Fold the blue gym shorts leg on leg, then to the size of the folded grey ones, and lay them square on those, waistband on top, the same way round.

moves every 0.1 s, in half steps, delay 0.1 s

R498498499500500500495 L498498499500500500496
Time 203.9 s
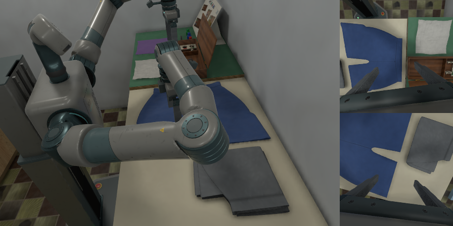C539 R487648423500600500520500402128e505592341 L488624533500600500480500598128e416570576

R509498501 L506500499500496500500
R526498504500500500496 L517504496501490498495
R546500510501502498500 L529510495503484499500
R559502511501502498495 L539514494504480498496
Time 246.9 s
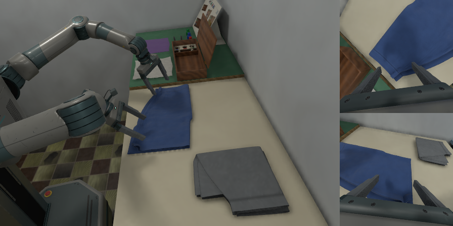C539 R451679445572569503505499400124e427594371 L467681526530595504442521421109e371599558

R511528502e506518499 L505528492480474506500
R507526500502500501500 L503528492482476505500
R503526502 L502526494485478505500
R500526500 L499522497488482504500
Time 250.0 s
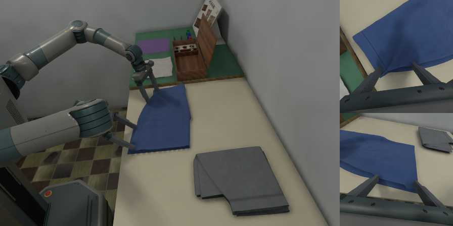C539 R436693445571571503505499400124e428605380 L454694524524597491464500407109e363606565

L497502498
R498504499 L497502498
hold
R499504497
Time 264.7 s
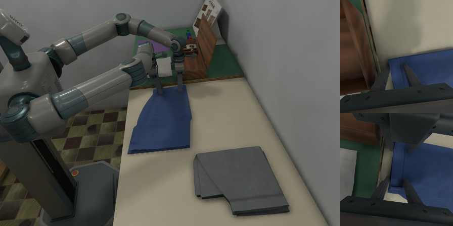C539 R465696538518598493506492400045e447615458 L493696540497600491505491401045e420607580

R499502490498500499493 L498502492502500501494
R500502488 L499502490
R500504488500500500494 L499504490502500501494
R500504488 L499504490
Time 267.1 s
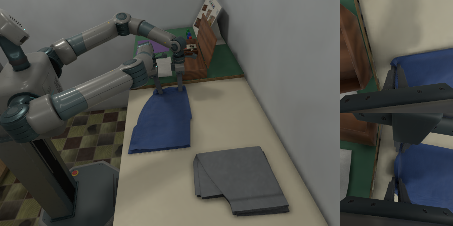C539 R465695533518598492505491401009e449614455 L493695535497600491505491401008e421606578

R499506497500500500500
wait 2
R499500497503500499500 L500502500503498499500
R499496497 L500498500504498500500
R499488497507498500500 L499490497507498500500
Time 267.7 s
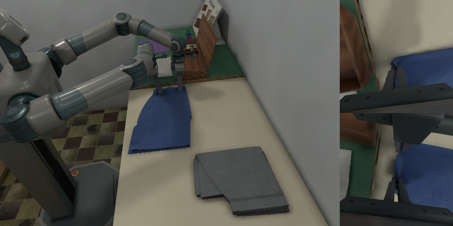C539 R465694533518598493505492400009e449614454 L493694535497600491505491401007e421606578

R498482496509498501500 L499484497510500499500
R498474496509500501500 L498476496512500500500
R497470493511500502500 L499468494512500500500
R498464492512500500500 L498462492512500500500
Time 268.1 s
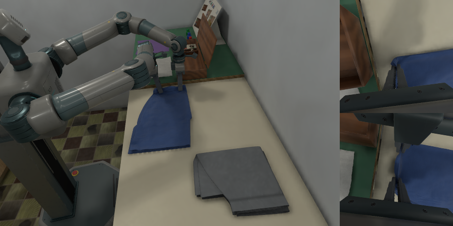C539 R465692533518598497506496400009e451612451 L493693535497600496506496400006e422604576

R497462489513500501500 L499462490513500501500
R498458480513500501500 L499458483514500500500
R499454476513500501500 L500454474514500500500
R499450468515500502500 L500450469514500500500
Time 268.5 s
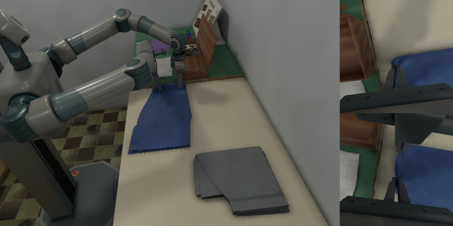C539 R465686532517598504506503400009e454609444 L493686534496600503506503400006e423599572

R500450467513500501500e519476439 L500450467513500501500
R500464474 L500464477
R500480486504500500500 L500480486504500500500
hold
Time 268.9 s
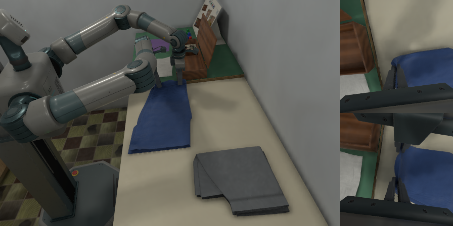C539 R465678526517598512506511401009e458605434 L493678528496599511506511401006e426593566

L498498499
hold
hold
hold
hold
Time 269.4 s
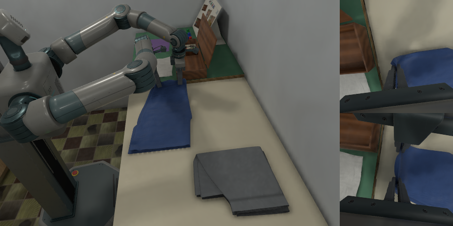C539 R465677526517598512506512401009e458605433 L493678528496599511506512401006e426593565

L499500497
hold
hold
R497498498
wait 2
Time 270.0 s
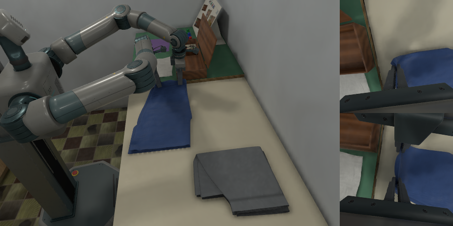C539 R465678526517598512506512401009e458605433 L494678528496599511506511401006e426593565

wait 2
R499474483506500502500 L498472480507500500500
R499452468511500502500 L499448464512500500500
R501436453513500501500 L500434451514500500500
R499440450513500501500 L499438450514500500500
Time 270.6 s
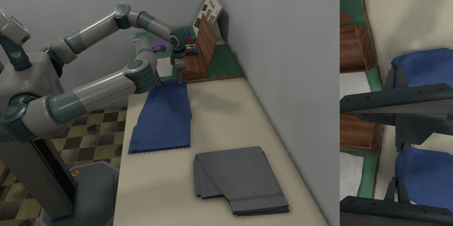C539 R465674524516598515506514401009e459603429 L494674526496599514506514401006e427590562

R499448452513500501500 L500446455514500500500
R501456458512500500500 L501454458512500500500
R501460461511500502500e506486438 L501460461512500500500
R500464462509500501500 L500464462509500501500
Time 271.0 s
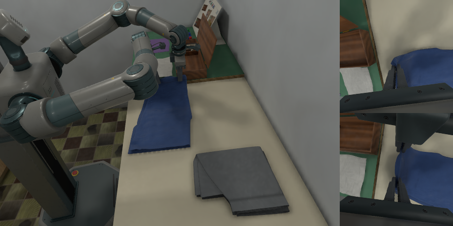C539 R466665516516596523506522403009e461600416 L494665518496597522506522403006e429585552

R499468468509500501500 L499470468509500501500
R498476473 L500474474507500500500
R499486483 L498484485
hold
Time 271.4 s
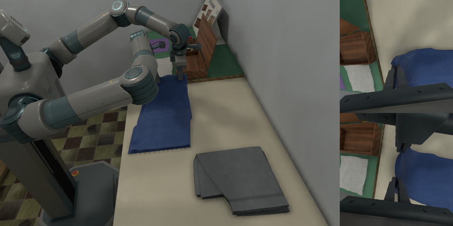C539 R466660510516595528505527404008e462597407 L494659512495596527506527404006e430582545

R498496499
hold
hold
L498498499
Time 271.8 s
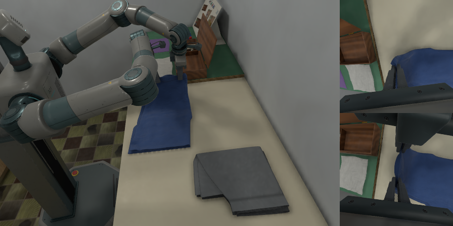C539 R466659509516595528505527404008e462597406 L494659511495596528506528404006e430582544

hold
R497498501
L499498502
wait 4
B500497500
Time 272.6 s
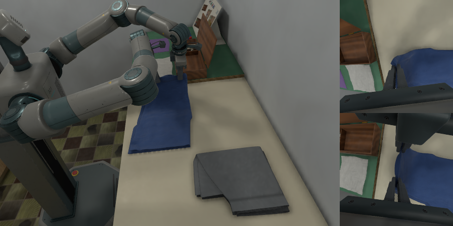C539 R466659509516595528505527404008e461597406 L494659511495596528506528404006e430582544

B498488500
B496475500
B495461500
B494450499
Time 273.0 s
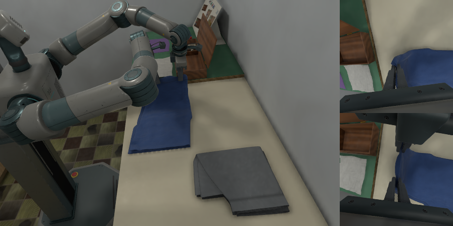C539 R466659506516595527505527404008e462597401 L494659507495596527506528404006e430582539

B492443499
B491439499
B491437500
R496498502 B492439500
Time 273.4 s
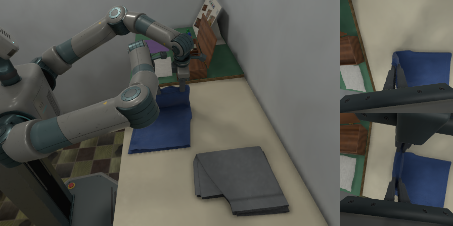C539 R468659480516595528505527404008e463597377 L496659482495596528505528404006e432582515

B493445499
B493453499
B495463500
R496498507500500500500 B496475500
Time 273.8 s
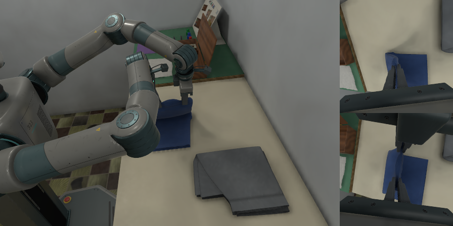C539 R470659455516595528505528404008e464597353 L498659457495596528505529404006e434582490

R496498507 B498488499
hold
hold
hold
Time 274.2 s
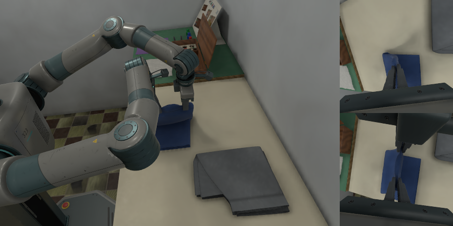C539 R470659449516595528505528404008e464597346 L498659450495596528505528404006e434582484

hold
hold
hold
hold
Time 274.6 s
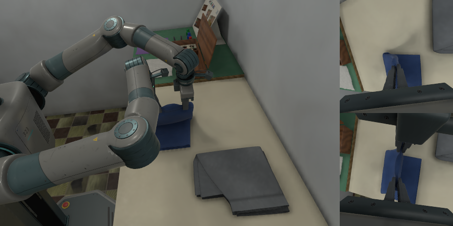C539 R470659449516595528505528404008e464597346 L498659451495596528505528404006e434582484

hold
R498502492502500501500 L497502493
R498506485504500500500 L498508485503500499500
R499512476507500500500 L499514476504500500500
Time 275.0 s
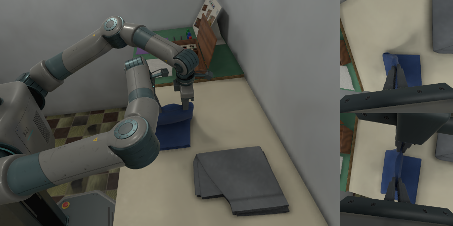C539 R470659449516595528505528404008e465597346 L498659451495596528505528404006e434582483

R499516471507500500500 L500518469509500501500
R501522465509500501500 L500522467509500501500
R500526462509500501500 L501524465512500500500
R499530460511500502500 L500528462512500500500
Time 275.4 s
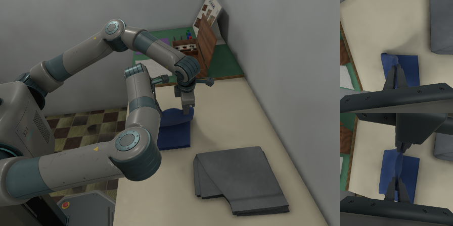C539 R470662444516593532505532405008e465601338 L498662446495595531505532405006e436584478

R499532457512500500500 L500532458512500500500
R500534455513500501500 L500536455513500498500
R500538455513500501500 L501538453513500498500
R500540455513498501500 L501540453514502500500
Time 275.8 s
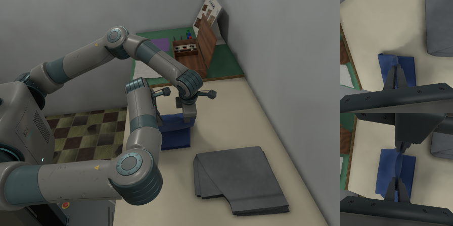C539 R470668437516591538505538408008e466608327 L498668439494592538505538408006e439588468

R500542455513498501500 L501540453514502500500
R500542455513500501500e485544425 L500540455514500500500
R499542457513500501500 L499542457514500500500
R499540460513500501500 L499540460512500500500
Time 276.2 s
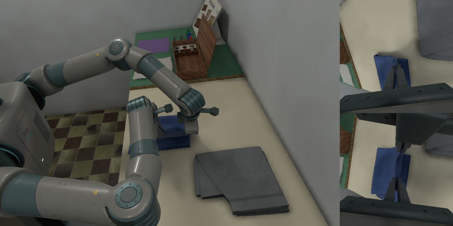C539 R471676428515587547505547412008e463618310 L499676430494588547505547412006e442596452

R499538464513500501500 L500538462512500500500
R498536468512500500500 L500536469512500500500
R499534471512500500500 L498534473512500500500
R499530476510500499500 L500530477510502499500
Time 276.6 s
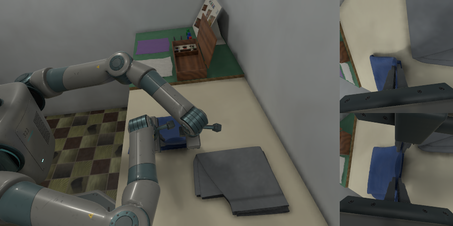C539 R471683422514584553504553415008e461624302 L499683424493585552505553415006e442602444

R499526478509500501500 L498526480510502499500
R498520485507500500500 L499520483
R498516487504500500500 L498516487506500499500
R497508493 L499508494
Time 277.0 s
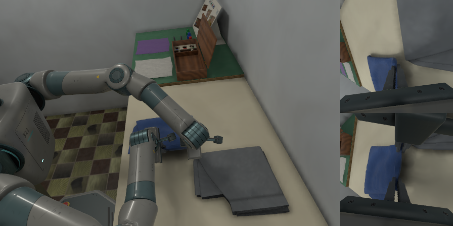C539 R471688418514581557504557418008e457630295 L499688419494582557504557418006e442609435

L497502498503500499500
hold
L497498501
hold
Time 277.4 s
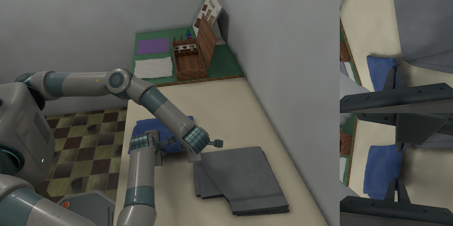C539 R471689417514580558504558419008e456631293 L499689418494581559504559419006e442611433

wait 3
L496498502
R498498503 L497498505
hold
hold
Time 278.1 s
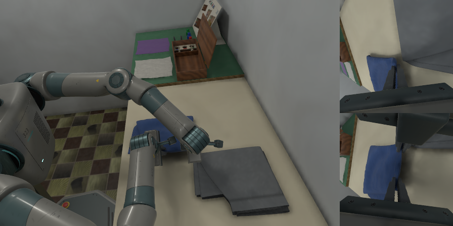C539 R471689417514580558504558419008e456631293 L499689418494581559504559419006e442611433

R497498501503500499500
hold
hold
R496498502500500500500
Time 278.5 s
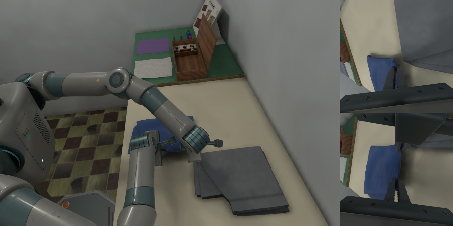C539 R471689417514580559504559419008e456631293 L499689419494581559504559419006e442611433

hold
hold
hold
R498504499 L497502498
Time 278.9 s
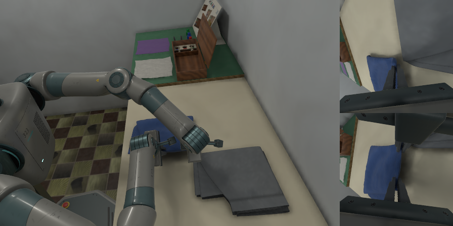C539 R471689417514580559504559419008e456631293 L499689419493581559504559419006e442611433

R498508496500500500510 L498506496500500500508
R499512494500500500505 L499510494
R498508496500500500520 L498508496500500500522
R497504498498500499500 L497504498497500501500
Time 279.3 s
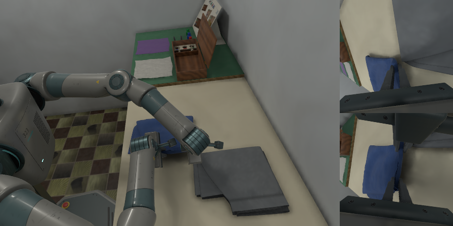C539 R471691416514580559504559419016e456632293 L500691418493581559504559419027e441612432

R497500498496500500500 L497500498496500500500
R496500495491500499500 L493500496491500499500
R494500491487500499500 L492500490485500498500
R489502484479500499500 L488500485479500499500
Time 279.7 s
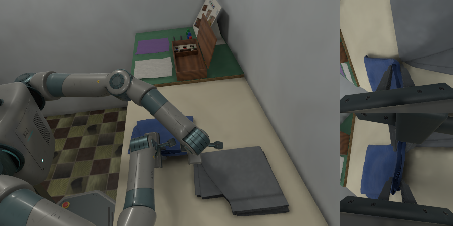C539 R471691415514581556504556417028e456632293 L499691417493583556504556417028e442612433

R485500479475500499500 L487500480475500499500
R485502474471500498500e517460534 L484500476472500499500
R484502473471500498500 L482502472471500498500e508490555
R485502472471500498500 L482500472471500498500e507490554
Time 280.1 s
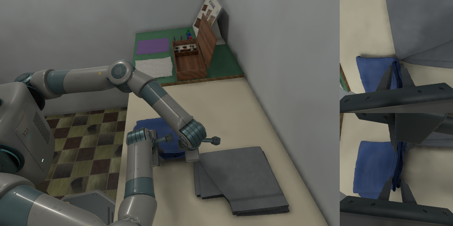C539 R469692412515589544505544410028e458627297 L497692413494590543505544410028e443608441

R485504472472500499500 L484502473471500498500e507500554
R488500474475500499500 L488500474475498499500e502500542
R491498476478500498500 L491498476478500501500e500504533
R493490481482500498500 L493490481483500501500e501500522
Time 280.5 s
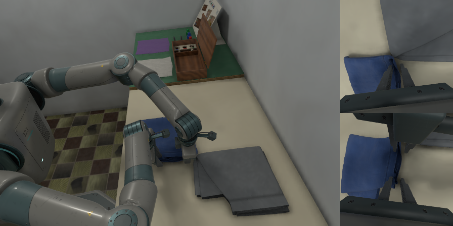C539 R467693407516594529505529404028e461621302 L495692408495596528505528404028e444605450

R495478485487500499503 L497478486486500500504
R491464492488500500500 L498464492487500499500
R487450499488500500510 L499450497487500499507
R481438507486500500500 L502438508487500499500
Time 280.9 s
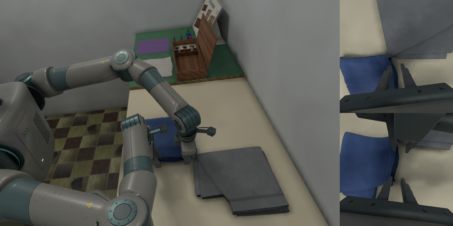C539 R466689404517596521505521402039e462616306 L495689405495598519505520402040e443604455

R479428515484500499509 L504428519484500499508
R478424528482500498500e510432567 L507424530484500499500
R476422539482500498508e508428582 L507422542482500498509
R478428550482500498500e506432593 L506428551482500498500
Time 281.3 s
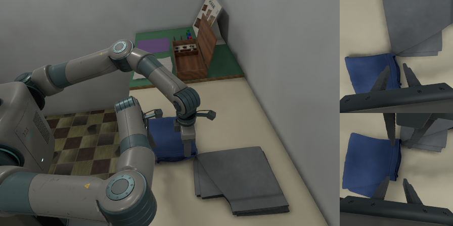C539 R463677407517598512505511401056e463606314 L496676409496599510505511401056e442598463

R481436557482500498504e502442598 L506436558484500499504
R486450557484500499500e500454594 L506448558486500500500
R491462553487500499500 L507462554488500500500
R495478535 L503478537491498499500
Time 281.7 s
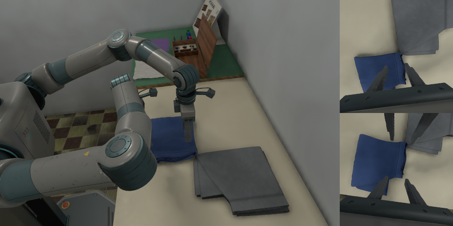C539 R460666416518598502505501400060e464595330 L498666418496600501505501400060e439592476

R497488517
R498496503500500500500 L498496503
hold
hold
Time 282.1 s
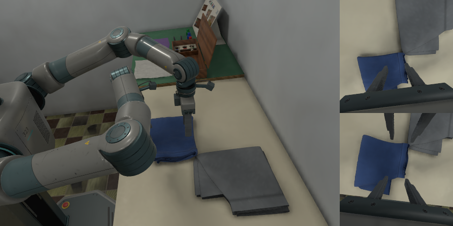C539 R460664420518598499505498400060e463592337 L498664422497600498506498400060e438592482

hold
hold
R491496518499500502500 L496496518
R483494539498500503500 L493494538497500501500
R473494563495500504500 L491494563
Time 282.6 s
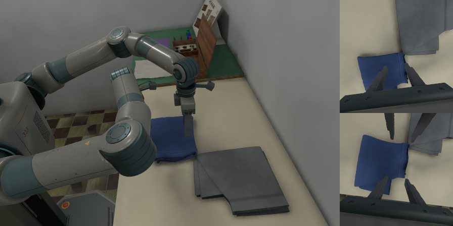C539 R460664420517598499505499400060e463592338 L498664422497600498506498400060e438592482

R469494580495500504500 L488494580496500500500
R467498590494500506500 L487496589494502499500
R467500595494500506500 L487500596494502499500
R467506598494500506500 L487506596494500499500
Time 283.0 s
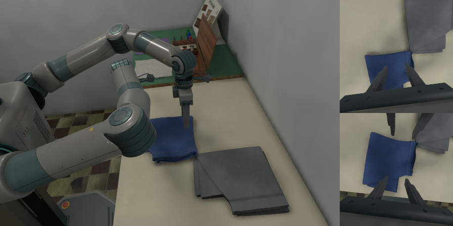C539 R455664433514599496505496400060e462592353 L497663435497600495506496400060e434592494

R469512599494500506500 L489512597494500499500
R474518595493502507500e473518608 L490516592494500499500
R480522589493502507500 L491522586494500499500
R485528578493502507500 L491528575494500499500
